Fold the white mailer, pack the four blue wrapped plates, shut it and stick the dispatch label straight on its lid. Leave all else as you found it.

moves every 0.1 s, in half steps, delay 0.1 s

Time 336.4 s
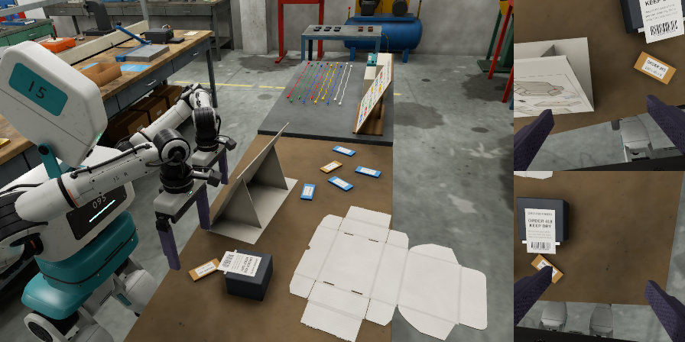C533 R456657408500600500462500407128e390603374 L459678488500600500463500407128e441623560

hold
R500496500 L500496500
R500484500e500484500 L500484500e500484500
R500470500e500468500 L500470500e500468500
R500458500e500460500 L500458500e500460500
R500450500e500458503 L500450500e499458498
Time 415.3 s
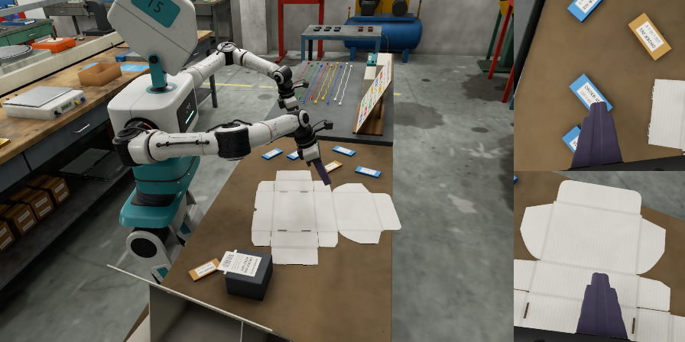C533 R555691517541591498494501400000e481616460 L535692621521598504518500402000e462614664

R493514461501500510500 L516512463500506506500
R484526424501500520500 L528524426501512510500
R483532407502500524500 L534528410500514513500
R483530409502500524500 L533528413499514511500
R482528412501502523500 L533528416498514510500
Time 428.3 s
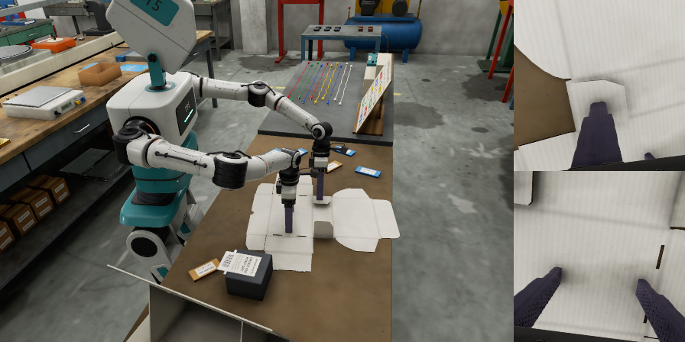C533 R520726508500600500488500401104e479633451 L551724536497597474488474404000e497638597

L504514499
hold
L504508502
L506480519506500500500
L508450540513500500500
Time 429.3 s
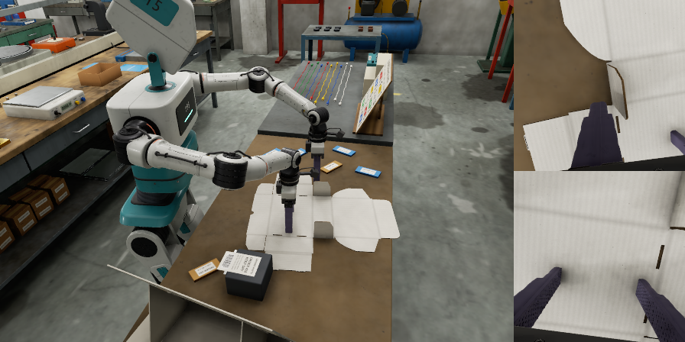C533 R520726508500600500488500401104e479633451 L545714555500599489488489401000e496625614

L421508549507500502500e482466571
L419506544506500500500
L416504541506500500500
L415504539507500502500
L415504536505500503500
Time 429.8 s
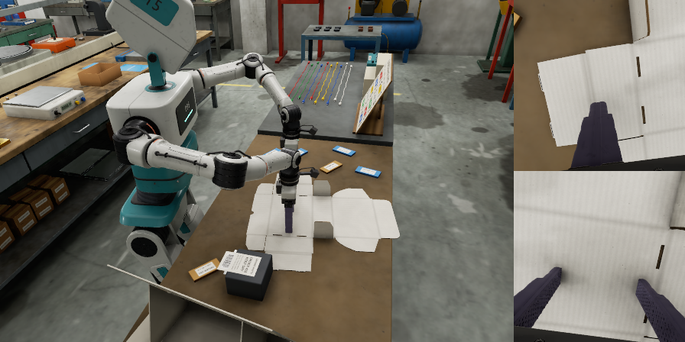C533 R520726508500600500488500401104e479633451 L522715568501600495488496401000e490618632

L415506536505500503500
L419510535507500502500e480488535
L437518525e487492522
L458524515504500502500
L480516507
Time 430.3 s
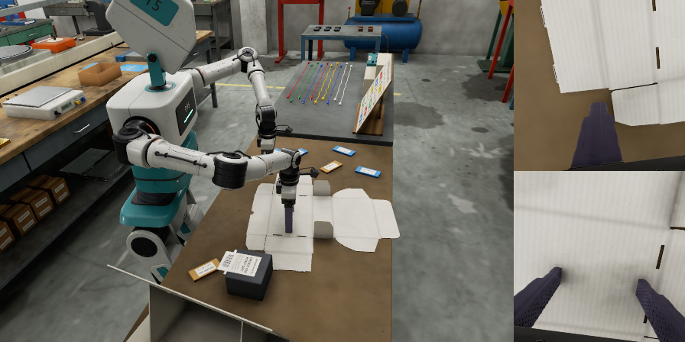C533 R520726508500600500488500401104e479633451 L502718575501600500489500401000e486616640

hold
hold
hold
hold
hold
L504506499
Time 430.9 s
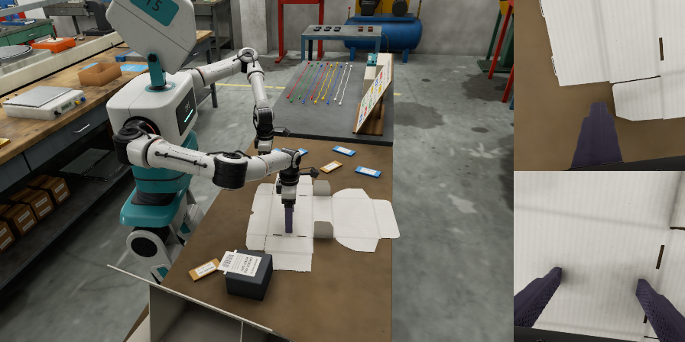C533 R520726508500600500488500401104e479633451 L501718575500600500488500401000e486616640

L507506499
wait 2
L502502499
L502504499
L500522497
L499540496
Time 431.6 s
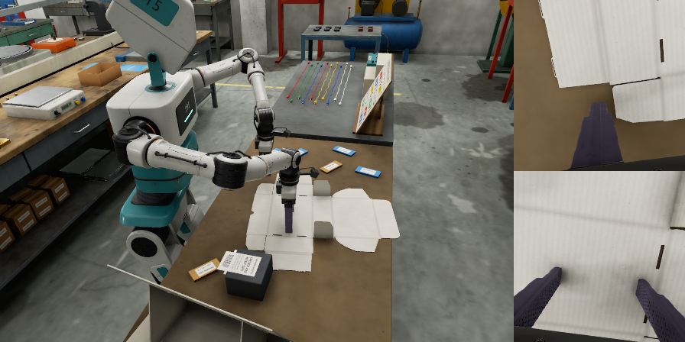C533 R520726508500600500488500401104e479633451 L502719575500600500488500401000e486617640

L500540494
L503528495500498500500
L502514487
L500504479498500501500
L500490479487500503500
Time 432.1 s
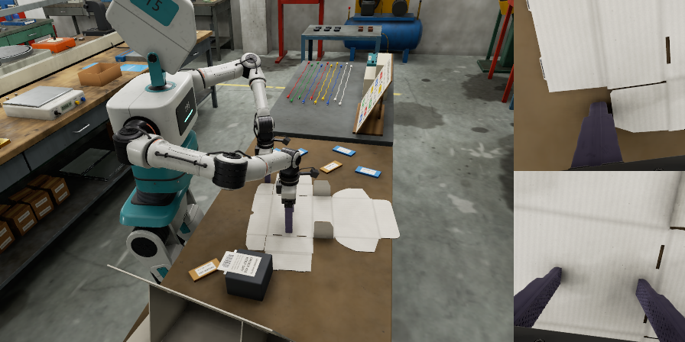C533 R520726508500600500488500401104e479633451 L501726573500600500489500401000e489621636

L502474490474500504500
L500464484466500503500
L499466480467500505500
L499470474471500504500
L498474467479500503500
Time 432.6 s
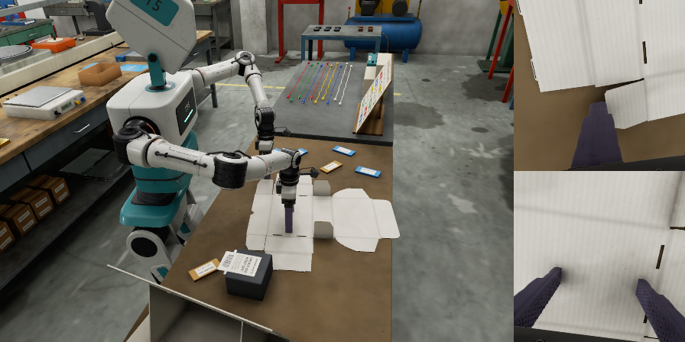C533 R520726508500600500488500401104e479633451 L501719570497597477490477403000e479622650

L496478459486500502500
L496484453e516492478
L496488456503500500500e527484464
L498488457507500499500e532484451
L499494459507500499500
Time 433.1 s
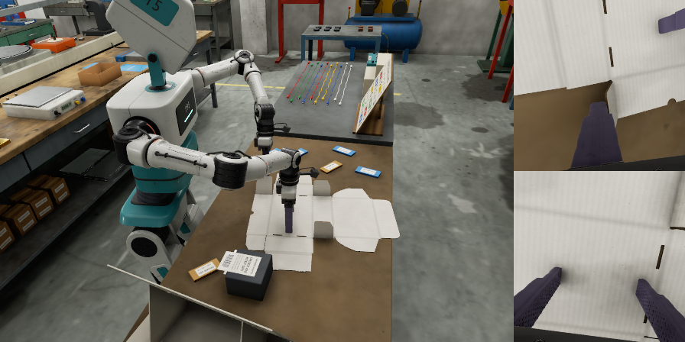C533 R520726508500600500488500401104e479633451 L499713559497596471490471405000e484619644

L500502460
L497512460
L497522460500500500500
L499532462
L500540463
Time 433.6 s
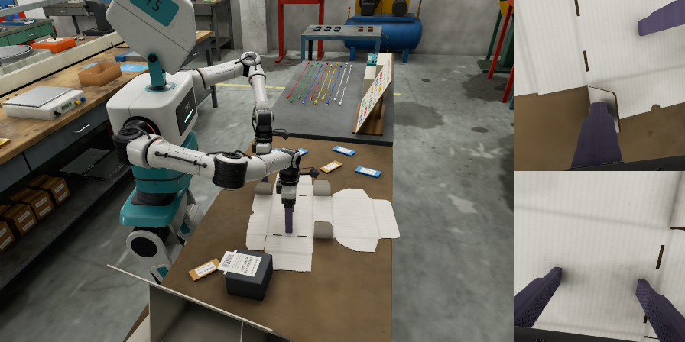C533 R520726508500600500488500401104e479633451 L498716548498597474489474404000e490621632

L500540469
L500536479
L501528489
L502520493
L502514496
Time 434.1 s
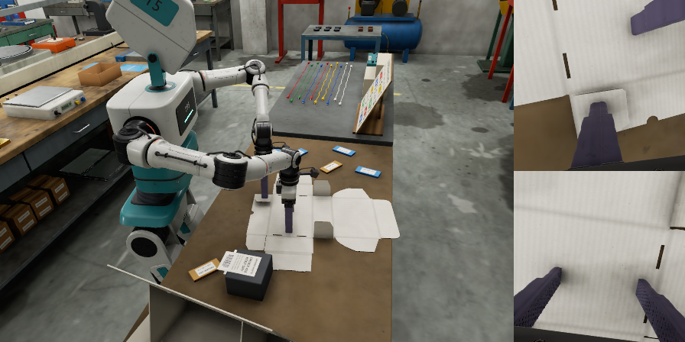C533 R520726508500600500488500401104e479633451 L498724542498597474490474404000e493626626

L502516496
hold
L502512499
L505484515506500500500e498478501
L507454536511500501500e494454511
L510446557516500500500
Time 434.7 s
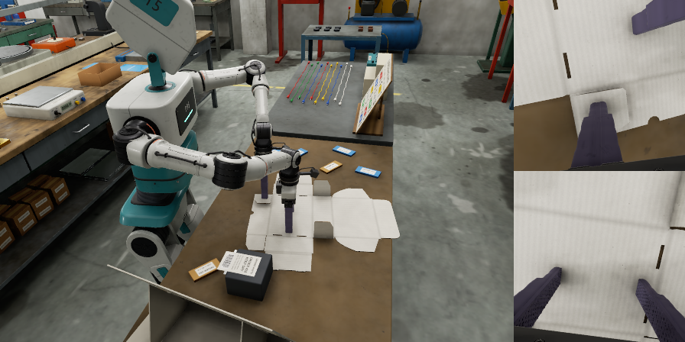C533 R520726508500600500488500401104e479633451 L498721544498597477489477403000e492621627

L512460569519500497500
L509480547514500498500
L504494517
hold
hold
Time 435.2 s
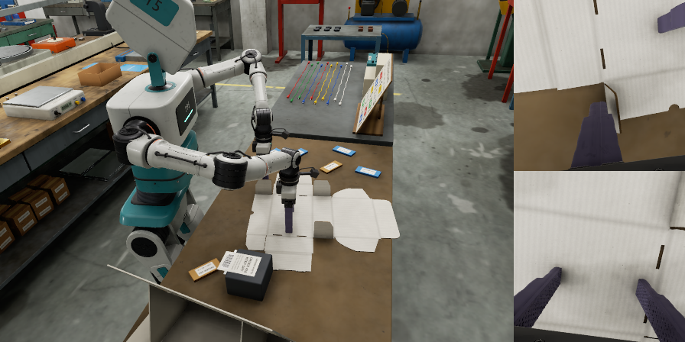C533 R520726508500600500488500401104e479633451 L499714556499599488489488401000e490615632

hold
hold
R499510498 L529504506503500500500
R498492494500500500460 L557506511506500500540
R491470468500500500460 L562506499506500500540
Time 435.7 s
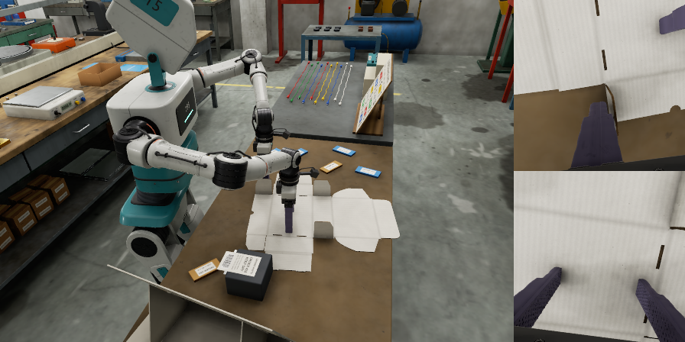C533 R520726508500600500488500401104e478632451 L504714557499599489489489401000e490616631

R483454441500500500460 L555506481504500499540
R476466423 L544510462506500498540
R469486418 L535514449506500498540
R462498419498498501460 L530514443504500499540
R455500423498498501460 L524512442504500499540
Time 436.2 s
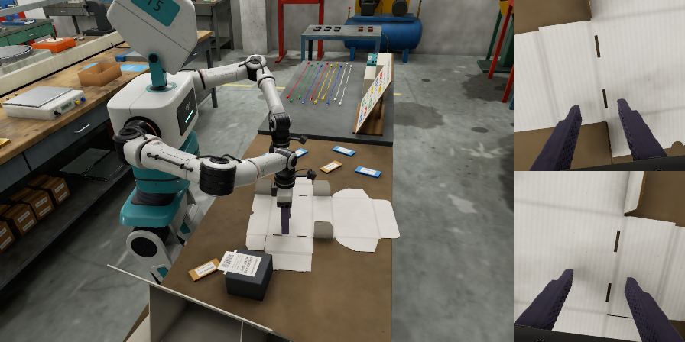C533 R514718490500600500488500401064e468627432 L517717548499600494489494401071e496620615

R444500432500500500460 L523512441503500497523
R435502440500500500460 L523512441503500497500e507512425
R427504449 L524512442503500497500
R427504455500500503460 L523512444503500497500
R440504464500500503474e447496463 L519510455503500497500
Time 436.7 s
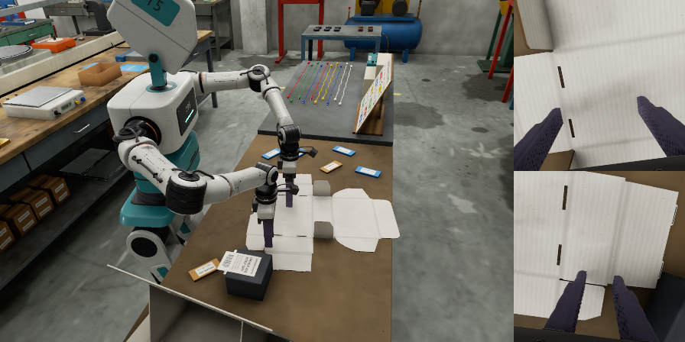C533 R497718472501600500489500401023e450626416 L523720532499600498489498401103e497625595

R457504474e463494479 L514510467
R477502486 L507520483502500499500
L502532496
L500536500
L501536502
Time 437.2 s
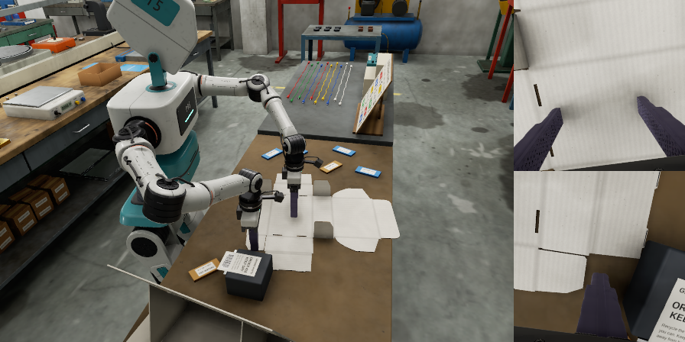C533 R489719467500600500489500401000e445625413 L526726526500600501489501401103e496629588

L501528502
hold
hold
hold
L501528502
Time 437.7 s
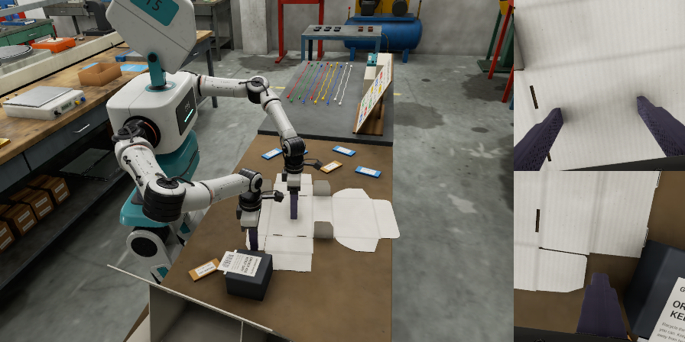C533 R489719468500600500489500401000e445625413 L526726526500600500489500401103e496630589

hold
R506502498
R506504498
hold
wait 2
R502522499
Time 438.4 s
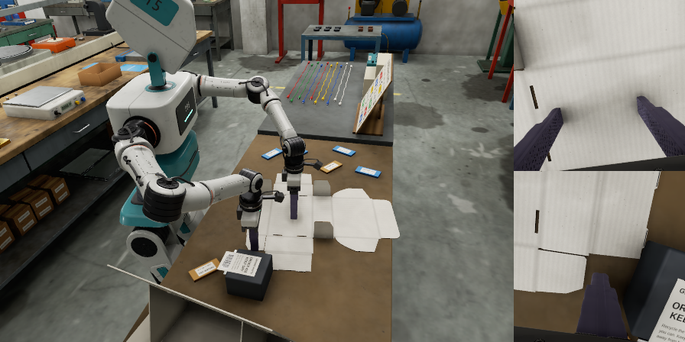C533 R489719467500600500489500401000e445626413 L526726526500600500489500401103e496630589

R502542499
R503540500
R504528505
R503516513
R506502519502500499500
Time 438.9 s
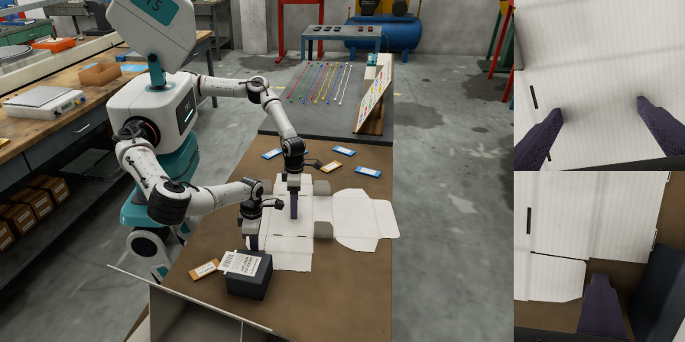C533 R489727468500600500489500401000e448629414 L526726526500600500489500401103e496630589

R504488517514500498500 L501528502
R504474507527500498500
R505466509531500497500
R505468515531500497500
R507472520526500496500
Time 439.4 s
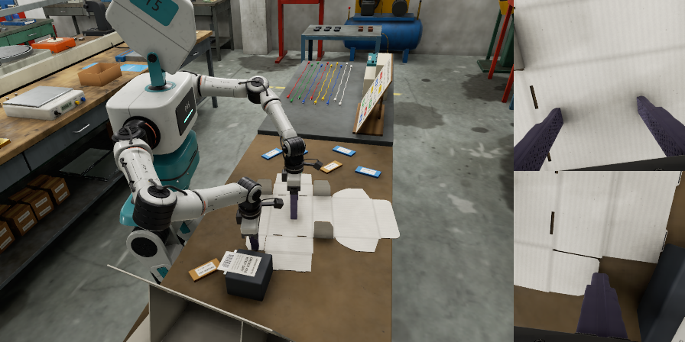C533 R490719473503597522489522403000e437628409 L526726526500600500489500401103e496630589

R508476525519500497500
R506480532510500499500
R506484534
R509488538497500503500e536488514
R508490540494500502500
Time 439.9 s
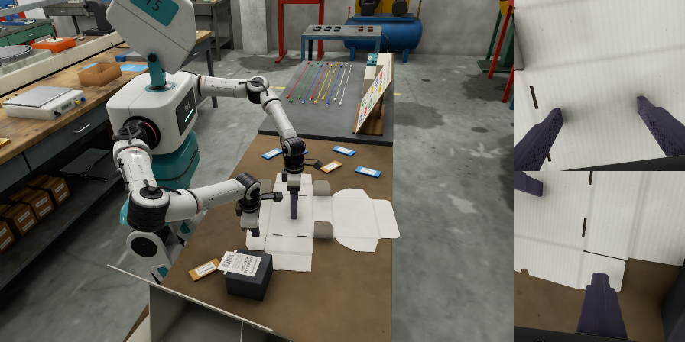C533 R491714482504595530489530405000e439627410 L526726526500600500489500401103e496630589

R508496540493500501500
R509504538496500501500
R509512538498500501500
R509522538
R509532538
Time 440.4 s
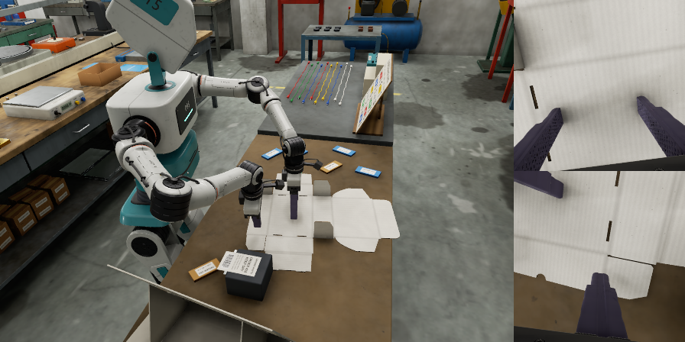C533 R492715493503597526489526404000e450628416 L526726526500600500489500401103e496630588

R507540536
R506540529500500500500
R506534519
R503528510
R504520505e508502506
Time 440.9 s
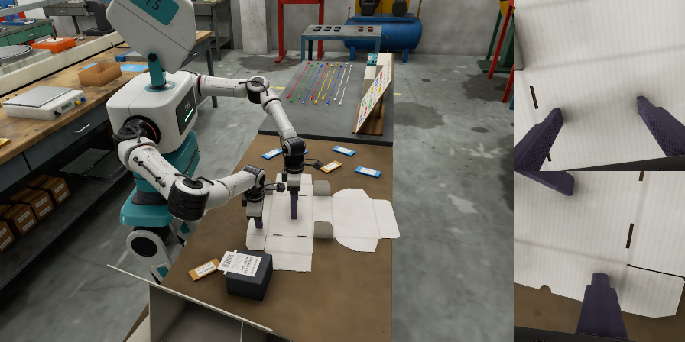C533 R493724500503597526489526404000e457632421 L526726526500600500489500401103e496630588

R501514502
R503510500
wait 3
R502504496
R501476480496500501500
R499446459489500502500
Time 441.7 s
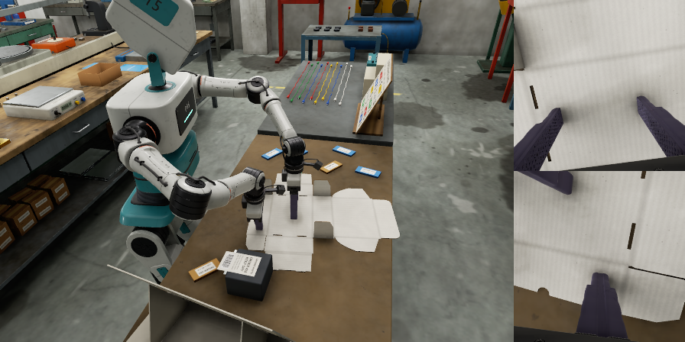C533 R493725499503597525489525404000e457631421 L526726526500600500489500401103e496630589

R493444440481500503500
R492460430480502504500
R497476450488514505500
R502484477494528505500
R502488490495534504500
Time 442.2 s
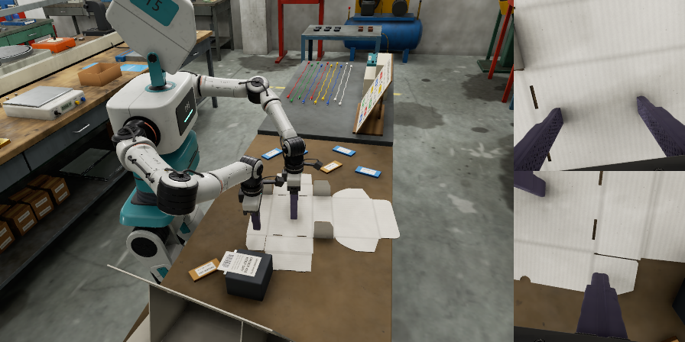C533 R491713486502599512481512403000e451624417 L526726526500600500489500401103e496630589

R502490493497534503500
R501490492498536504500e497486500
R502490493500536503500e497490500
R503490497500534503500e499494498
R502492499498534504500
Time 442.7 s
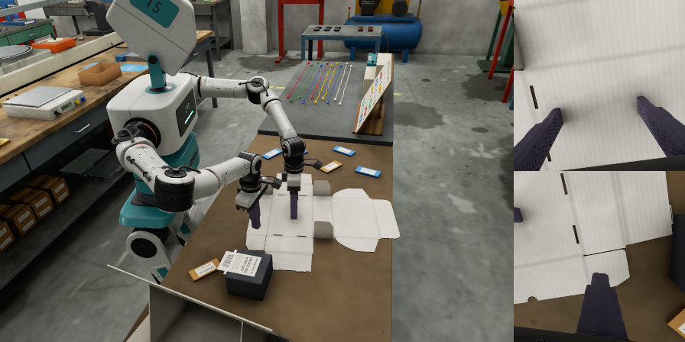C533 R491709484503600509449510414000e451622416 L526726526500600500489500401103e496630589

R502494499497534503500
R502494499497534503540
R503492500500536503540
R501494502500536503540
R503494503498534504540
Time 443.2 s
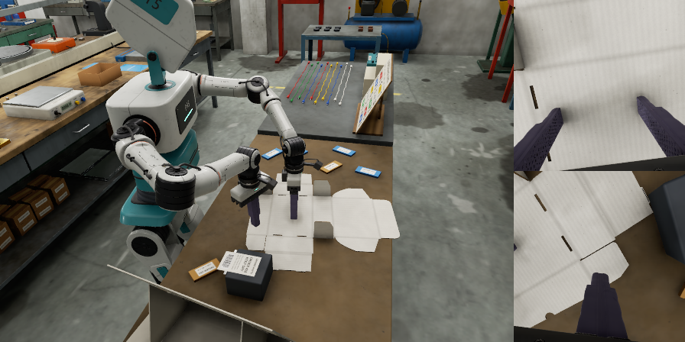C533 R490706484504600506423507436000e452621417 L526726526500600500489500401103e496629588

R504494505498534504540
R502496506497534503540
R501498507497534503540e512488511
R502496509500536503521
R502496509500536503500
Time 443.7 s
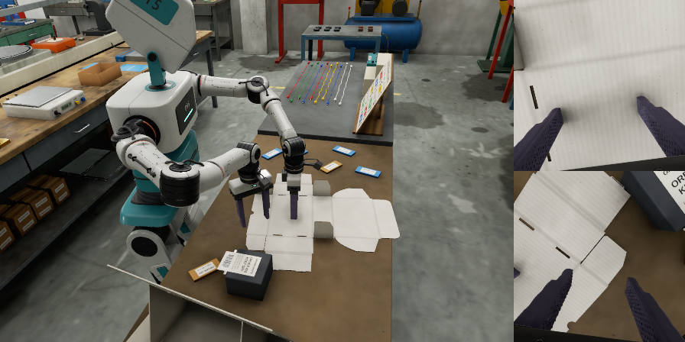C533 R490705486503600503406504465084e455619420 L526726526500600500489500401103e497630589

R503498510498534504500
R503500513497534503500
R502500514498534501500
R502500514500534503500
R502500511500528503500
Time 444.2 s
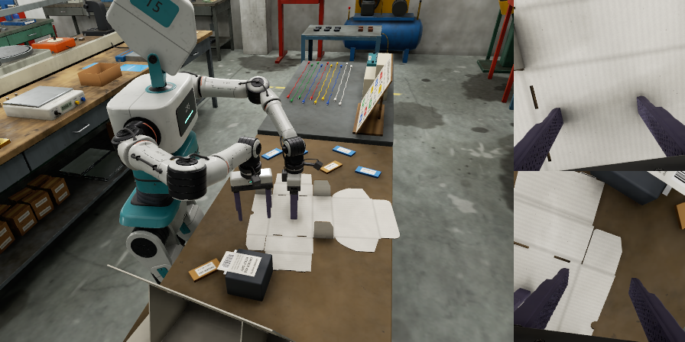C533 R490703489501600501400501499084e459619423 L526726526500600500489500401103e497630589

R502502509500518503500
R503502503498508501500
hold
R504502499500500500500
hold
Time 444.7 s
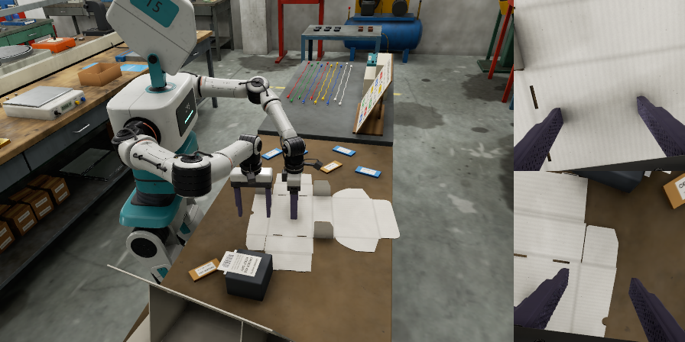C533 R490703491500600500401501511084e460618424 L526726526500600500489500401103e497630589

R503504497501498502460
R502506487501484502460
R502508477500470500460
R502510475500464500500
R502510475500464500460
R502510475498464501460
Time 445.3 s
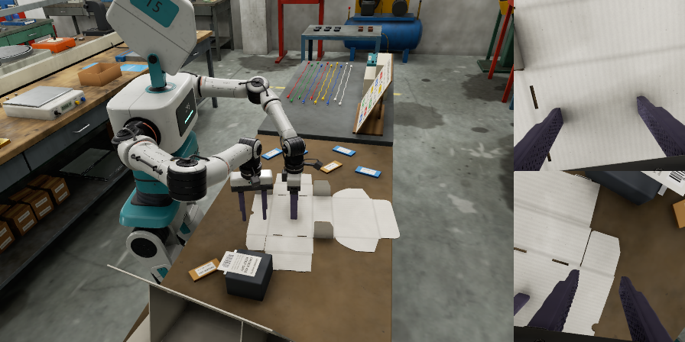C533 R490704487501600500401501488044e456620421 L526726526500600500489500401103e497630589

R502512477498462501460e488498489
R503512476501464502460
R503512476501464502460
R502514477500464500480
R503514479500464500500
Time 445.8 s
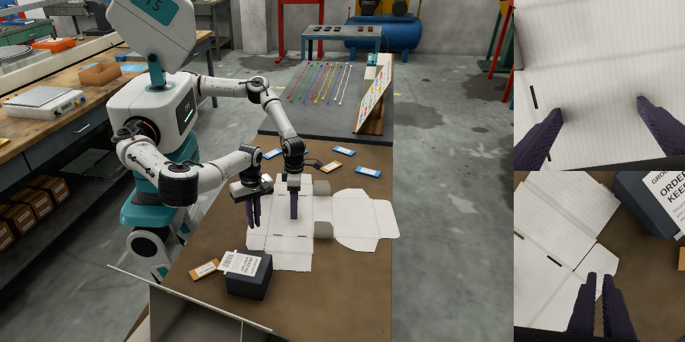C533 R489707480500600500411500454000e452621417 L526726526500600500489500401103e496630589

R503516479498464501500
R501516480498464501500
R501516480500464500500
R503518482500464500500
R503518482500462500500
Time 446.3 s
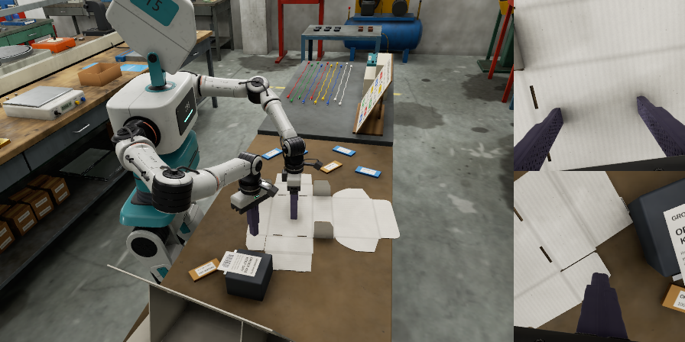C533 R489711475500600500432500426000e449623415 L526726526500600500489500401103e496630589

R503520482500462500500e490500495
R501522483500464500500e496498498
R503520485500464500500e496502498
R503522485500464500500e496506498
R501524486501464502500
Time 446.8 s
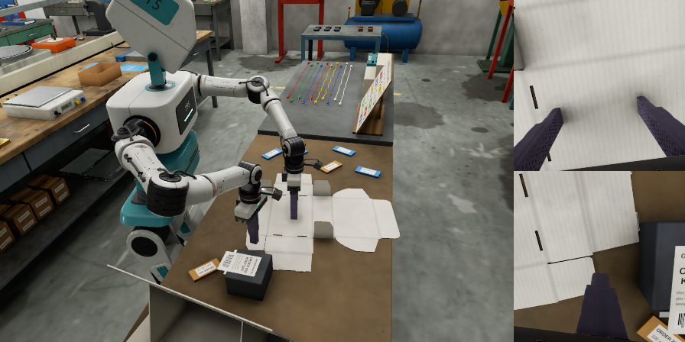C533 R489716470501600500463500407000e447623414 L526726526500600500489500401103e496630589

R504522486500464503500
R502526487498466501500
R503530495500480500500
R503534500
R503532503500500500500
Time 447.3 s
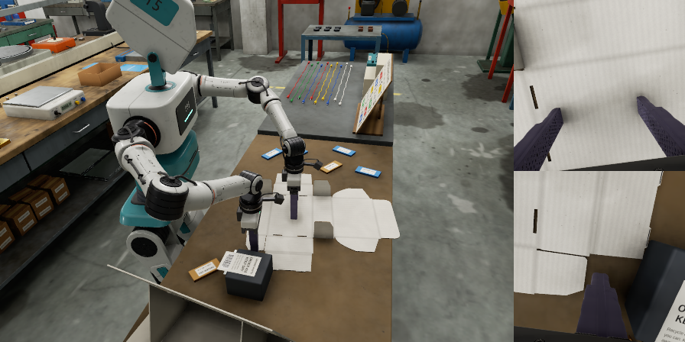C533 R489723468500600500489500401000e447626414 L526726526500600500489500401103e496630589

R505524506
R503514513
R504506517
R505504515
R504504507
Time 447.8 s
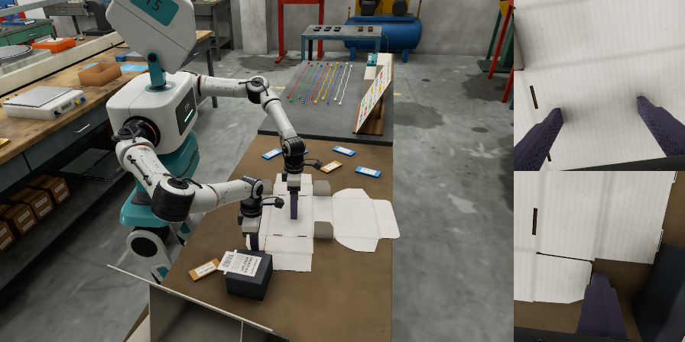C533 R489727471500600499489499401000e450628416 L526726526500600500489500401103e496630589

hold
hold
R504488507516500500500
R503474510529500496500
R505466515534500494500
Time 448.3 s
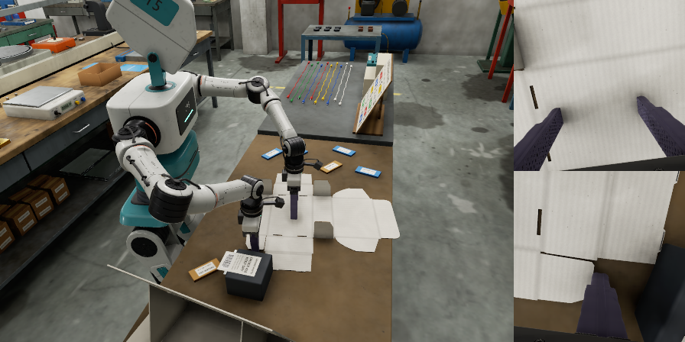C533 R489724471501600509488509401000e444627412 L526726526500600500489500401103e496630589

R505466522533498495500
R506470529529498496500
R506474534521500497500
R508480543513500500500
R509486547
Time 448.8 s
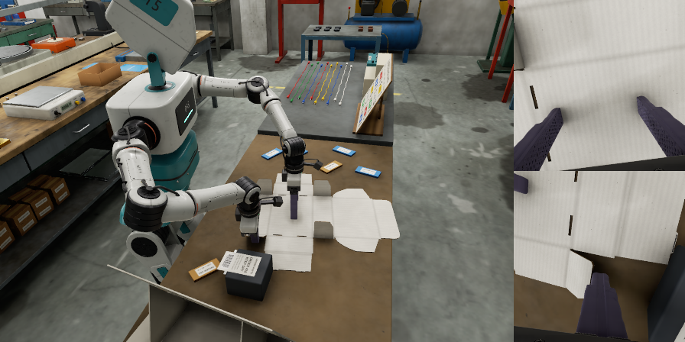C533 R490715478503596529489530405000e437627409 L526726526500600500489500401103e496630589

R508486543498500501500e535490513
R508488540494500500500e541488520
R508496540494500500500e542492522
R507504539496500501500e541498523
R507514539e538504523
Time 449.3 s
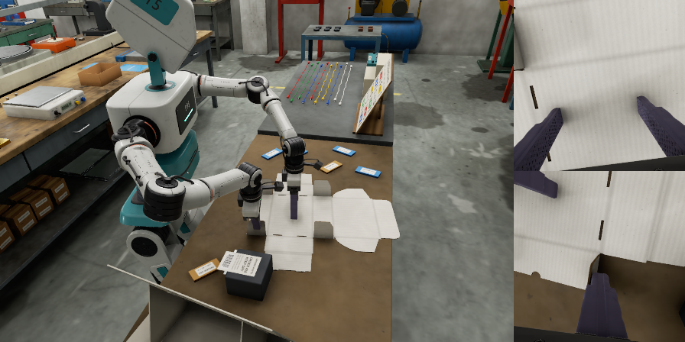C533 R491713489503597525490526404000e448625414 L526726526500600500489500401103e496630588

R509522538e535508522
R509532538e536510524
R507540536e533518527
R506540529e528522523
R506536519e519516516
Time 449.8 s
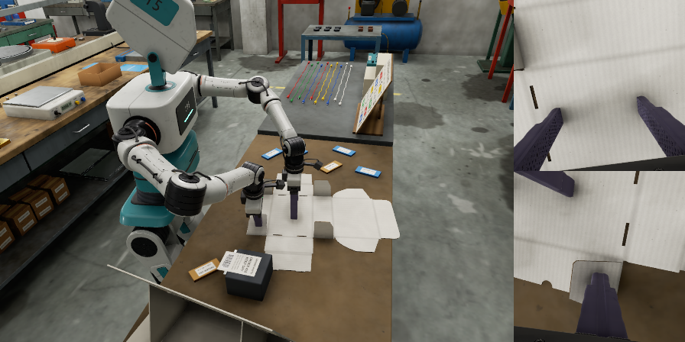C533 R493721499503597525490525404000e457629421 L526726526500600500489500401103e496630588

R503528510
R502520506
R503516503
R503516503
hold
